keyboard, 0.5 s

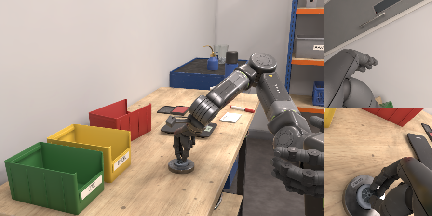R 64 506 1074, 0 100 0, -40 0 91, 6, tips 15 38 122, 23 62 126, 6 58 123, -10 40 65, -21 39 59. L 199 193 468, -73 -13 67, 68 -17 71, 96, tips 15 12 123, 21 -106 124, 4 -106 125, -13 -107 122, -28 -104 102. Camera 545, 0 29 96, 100 1 0

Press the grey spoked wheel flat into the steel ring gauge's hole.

R> a1 z19 thumb 0 -7 1 middle 0 4 1 ring 0 0 1
